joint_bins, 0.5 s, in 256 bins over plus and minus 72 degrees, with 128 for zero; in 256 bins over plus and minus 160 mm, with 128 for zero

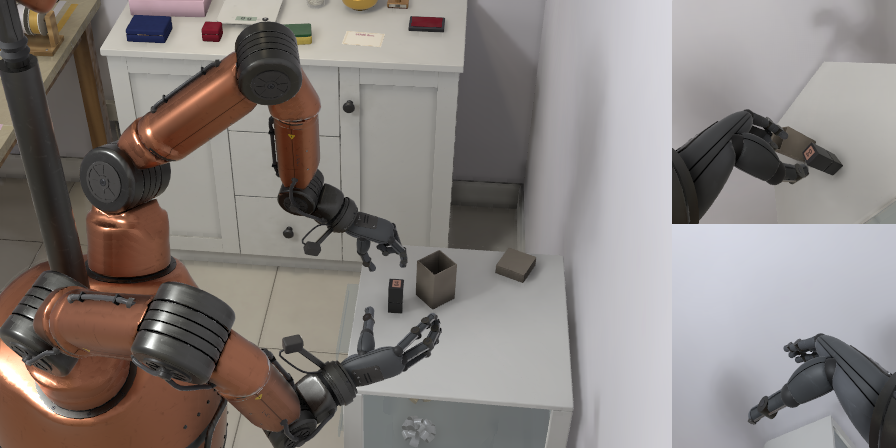R joints 22 45 10 127 -54 -83 72, 497 -72 305, 28 95 17, 92 -31 22, 81, tips 13 -10 103, 18 89 104, 3 90 105, -11 90 102. L joints -20 47 -47 137 159 54 -168, 452 258 110, 25 6 -97, -97 1 -25, 28, tips 12 -11 105, 13 -67 105, 5 -37 62, -8 -34 56. Torso joints 235. Camera 556 -1124 1336, -11 77 -63, 99 12 -2

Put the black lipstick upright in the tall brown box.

128 128 128 128 128 128 128 255 128 128 128 128 128 128 128 128 128 128 128 128 128 138 126 107 102 98 162 86 128 128 128 128 129 129 128 128 128 128 128 128 128
